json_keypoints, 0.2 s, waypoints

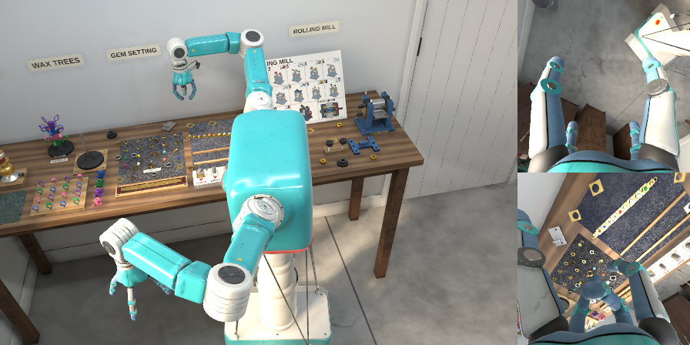R 353 -491 224, 0 1 -100, -11 99 1, 70, tips 0 -100 104, 15 0 123, 0 -17 79, -15 0 123. L 348 432 227, 1 0 -100, 0 -100 0, 126, tips 0 73 123, 73 0 123, 0 -73 123, -73 0 123. Base. Camera -26 1119 1252, 5 -74 -67, -100 -2 -5
{"right": {"points": [353.6, -491.8, 344.4, 358.4, -535.6, 224.2, 348.2, -446.6, 224.7], "thumb": [0.0, -100.5, 104.0], "index": [15.2, 0.0, 123.3], "middle": [0.0, -17.4, 79.4], "ring": [-15.2, 0.0, 122.9]}, "left": {"points": [347.0, 431.5, 346.9, 347.7, 358.9, 226.6, 347.6, 505.0, 227.2], "thumb": [0.0, 72.7, 123.1], "index": [72.8, 0.0, 123.1], "middle": [0.0, -72.8, 123.1], "ring": [-72.8, 0.0, 123.1]}, "base": [0.0, 0.0, 0.000]}

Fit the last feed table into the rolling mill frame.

{"right": {"points": [352.6, -491.9, 344.5, 357.7, -535.8, 224.3, 347.5, -446.9, 224.7], "thumb": [0.0, -99.7, 104.5], "index": [15.3, 0.0, 123.4], "middle": [0.0, -17.5, 79.8], "ring": [-15.6, 0.0, 123.0]}, "left": {"points": [347.2, 431.0, 346.9, 348.1, 358.4, 226.6, 348.0, 504.5, 227.2]}, "base": [31.9, -2.1, 0.048]}
